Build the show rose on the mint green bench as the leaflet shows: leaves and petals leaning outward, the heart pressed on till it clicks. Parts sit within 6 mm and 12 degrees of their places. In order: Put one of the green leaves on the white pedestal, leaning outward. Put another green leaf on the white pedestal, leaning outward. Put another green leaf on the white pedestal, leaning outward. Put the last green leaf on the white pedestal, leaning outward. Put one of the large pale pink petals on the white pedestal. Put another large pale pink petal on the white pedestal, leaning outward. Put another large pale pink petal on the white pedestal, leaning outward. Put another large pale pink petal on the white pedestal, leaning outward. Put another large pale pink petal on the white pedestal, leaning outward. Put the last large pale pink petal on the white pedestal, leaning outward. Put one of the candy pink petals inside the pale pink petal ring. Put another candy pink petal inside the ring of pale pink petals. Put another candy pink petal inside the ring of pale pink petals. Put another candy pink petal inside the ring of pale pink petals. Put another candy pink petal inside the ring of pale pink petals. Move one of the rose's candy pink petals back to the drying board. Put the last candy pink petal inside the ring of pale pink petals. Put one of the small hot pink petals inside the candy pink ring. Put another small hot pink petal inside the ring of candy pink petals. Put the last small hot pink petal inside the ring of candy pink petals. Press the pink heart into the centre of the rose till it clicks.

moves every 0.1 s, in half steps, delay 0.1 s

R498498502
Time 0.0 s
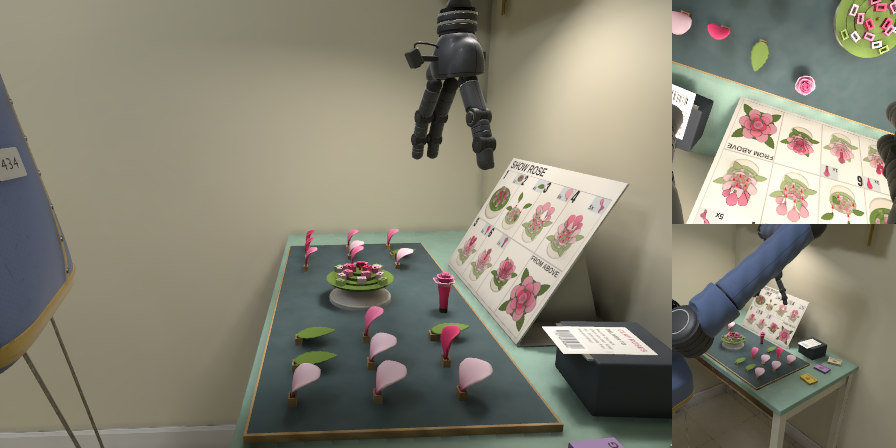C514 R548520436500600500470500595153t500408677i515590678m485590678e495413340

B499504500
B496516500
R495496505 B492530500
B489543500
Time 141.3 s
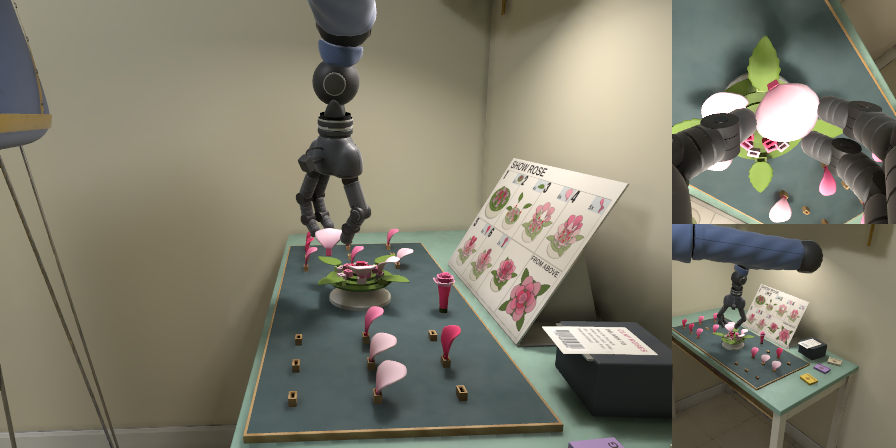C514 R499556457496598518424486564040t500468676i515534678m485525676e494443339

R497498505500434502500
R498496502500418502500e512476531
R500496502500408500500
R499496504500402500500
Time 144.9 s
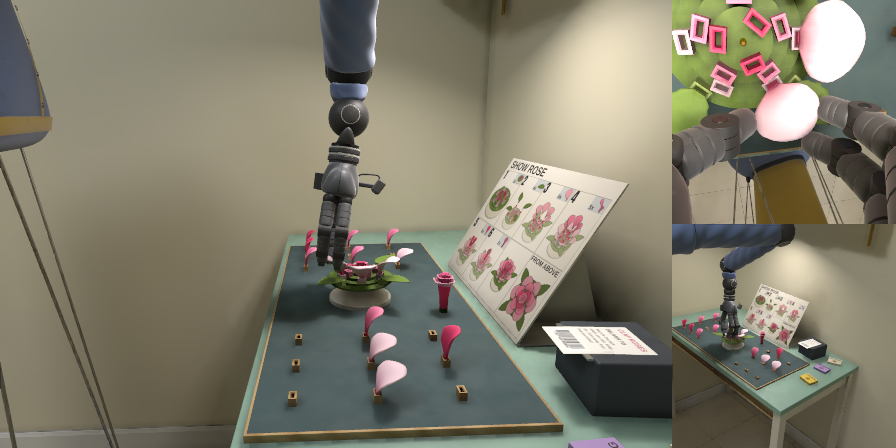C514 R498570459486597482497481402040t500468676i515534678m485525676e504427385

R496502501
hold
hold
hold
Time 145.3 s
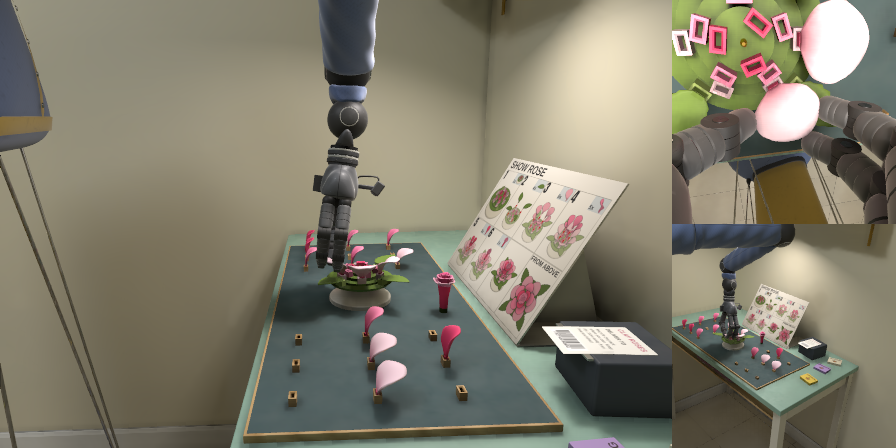C514 R498571459486597482497481402040t500468676i515534678m485525676e504428385

R498498500t500504499i500495499
Rt500499500i500499500
Rt500498500i500501500m500502500
R498496500t500497500i500503500m500503500
Rm500504500
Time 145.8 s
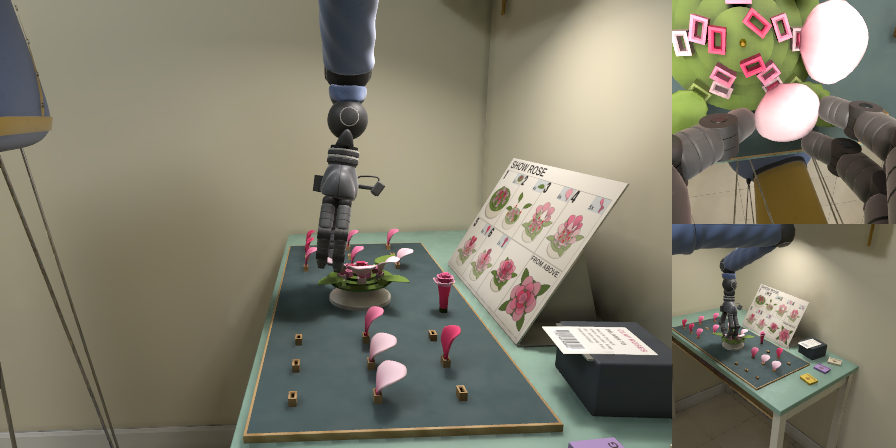C514 R498571459486597482497481402042t500466676i515535678m485526676e504428385

hold
R496494501t500499500i500499500m500505501
R496486501t500499500m500505501
R498474498500504500500m500505501
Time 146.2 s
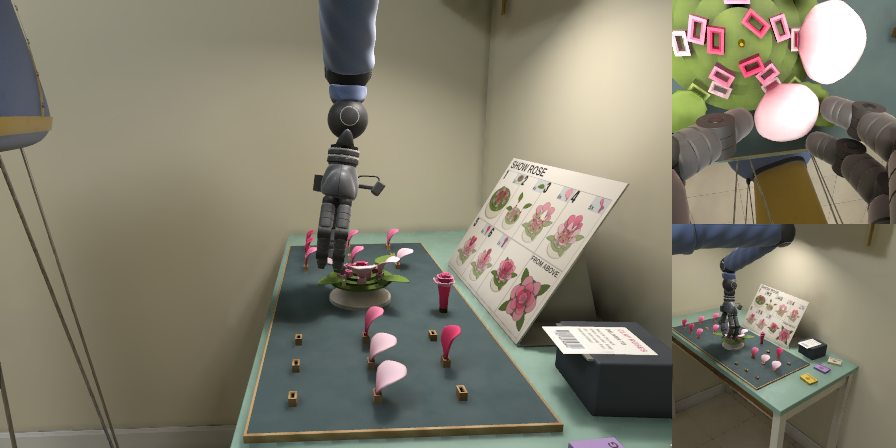C514 R498571459486597482497481402047t500464676i515537678m485530676e504428385

R502462492500512500500e498480479
R507460469500540500500m500502501e496486442
R514464446500570500500e491504398
R517480428500588500500e484522372
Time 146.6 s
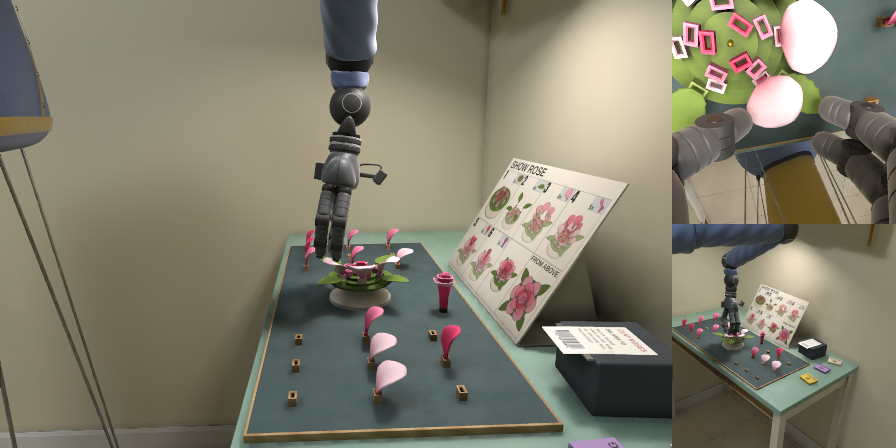C514 R498564456484597484483481403050t500463676i515536678m485534677e503424378

R519492422500596502500e478528362
R516496424502598502500i500499500e468528360
R514500425500598500500
R515498428500596500500
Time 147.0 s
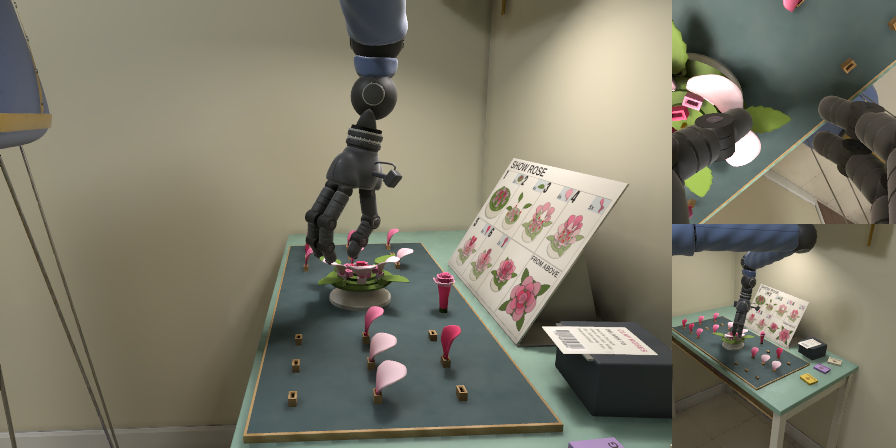C514 R502562440477597498425481436050t500463676i515536678m485535678e498428349

R514500425500596500500
R516496424502598500500
R514498425502598500500e434522380
R514498425500596500500e430516389
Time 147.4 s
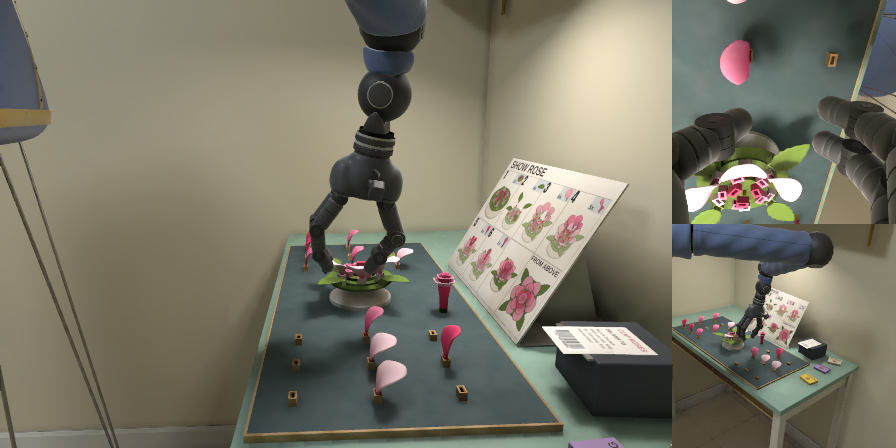C514 R506562424482597514402481503050t500463676i515535678m485535678e486435320

R514498425500598498500e429516399
R515494428500598498500
R513498429500596500500
R513498429502596500500
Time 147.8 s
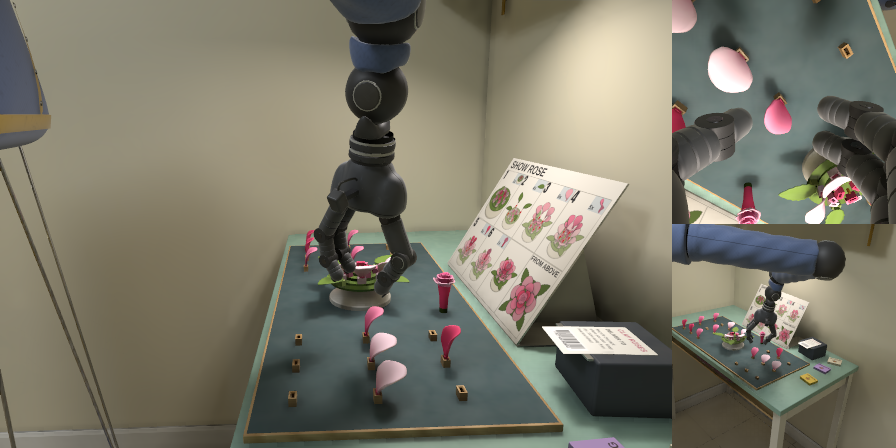C514 R510562408496597523429481568050t500463676i515535678m485535678e471438298

R513498429500596498500e440508438
R513498429500596498500e449500450
R515500430500598498500e460500465
R514512433500594500500e469508471
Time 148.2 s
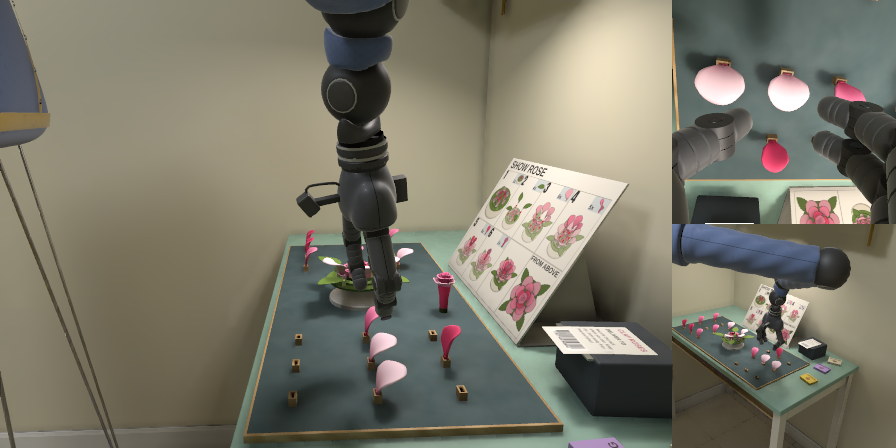C514 R514562392513597520492481598050t500463676i515535678m485535678e459439285

R511526439500586500500e483512486
R506544460498556498500
R501550486498522498500
R498538500
